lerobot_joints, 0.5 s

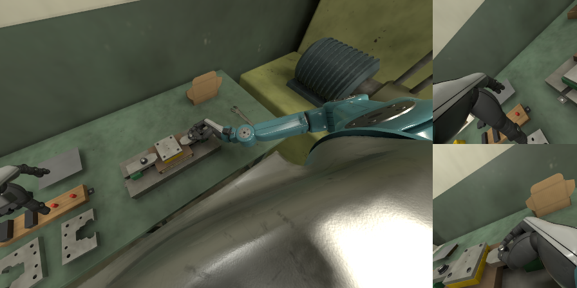R joints 28 59 -72 112 124 22 6, 425 -135 951, 25 89 -37, 96 -28 -3, 2, tips 12 38 121, 16 64 126, 7 45 63. L joints 18 27 2 132 26 -105 17, 423 295 1051, 0 0 -100, -100 0 0, 96, tips 15 12 123, 21 -106 124, 4 -106 125. Torso joints 401. Base. Head -34 59. Camera 95 -37 1441, 43 -28 -86, -55 -83 0
{"right_j1.pos": 28.3, "right_j2.pos": 58.8, "right_j3.pos": -72.3, "right_j4.pos": 111.7, "right_j5.pos": 123.9, "right_j6.pos": 21.5, "right_j7.pos": 5.5, "right_grip.pos": 2, "right_thumb_x.pos": 11.7, "right_thumb_y.pos": 37.6, "right_thumb_z.pos": 121.3, "right_index_x.pos": 16.0, "right_index_y.pos": 63.6, "right_index_z.pos": 126.2, "right_middle_x.pos": 6.6, "right_middle_y.pos": 45.0, "right_middle_z.pos": 62.7, "left_j1.pos": 17.5, "left_j2.pos": 27.2, "left_j3.pos": 1.5, "left_j4.pos": 131.8, "left_j5.pos": 26.4, "left_j6.pos": -105.1, "left_j7.pos": 17.3, "left_grip.pos": 100, "left_thumb_x.pos": 15.1, "left_thumb_y.pos": 12.0, "left_thumb_z.pos": 123.1, "left_index_x.pos": 21.2, "left_index_y.pos": -105.7, "left_index_z.pos": 124.2, "left_middle_x.pos": 4.1, "left_middle_y.pos": -106.2, "left_middle_z.pos": 125.3, "t1.pos": 400.8, "forward.pos": 0.0, "left.pos": 0.0, "turn_left.pos": 0.0, "pan.pos": -33.6, "tilt.pos": 59.3}

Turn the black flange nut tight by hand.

{"right_j1.pos": 28.9, "right_j2.pos": 58.3, "right_j3.pos": -73.9, "right_j4.pos": 112.7, "right_j5.pos": 128.0, "right_j6.pos": 26.3, "right_j7.pos": 2.1, "right_grip.pos": 0, "right_thumb_x.pos": 23.4, "right_thumb_y.pos": 73.7, "right_thumb_z.pos": 101.2, "right_index_x.pos": 26.2, "right_index_y.pos": 14.5, "right_index_z.pos": 93.7, "right_middle_x.pos": 6.6, "right_middle_y.pos": 45.1, "right_middle_z.pos": 62.7, "left_j1.pos": 17.7, "left_j2.pos": 27.1, "left_j3.pos": 1.4, "left_j4.pos": 131.6, "left_j5.pos": 26.4, "left_j6.pos": -105.1, "left_j7.pos": 17.3, "left_grip.pos": 100, "left_thumb_x.pos": 15.1, "left_thumb_y.pos": 12.0, "left_thumb_z.pos": 123.1, "left_index_x.pos": 21.2, "left_index_y.pos": -105.7, "left_index_z.pos": 124.2, "left_middle_x.pos": 4.1, "left_middle_y.pos": -106.2, "left_middle_z.pos": 125.3, "t1.pos": 400.7, "forward.pos": 0.1, "left.pos": 0.0, "turn_left.pos": 0.0, "pan.pos": -33.6, "tilt.pos": 59.3}
